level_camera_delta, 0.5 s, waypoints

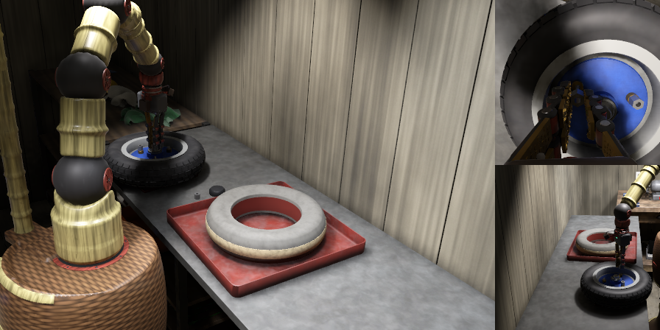R -299 706 1687, 0 100 0, -83 0 56, 16. Base. Camera 849, 1 42 91, 100 -3 0

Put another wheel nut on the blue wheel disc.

R500513500500500500484
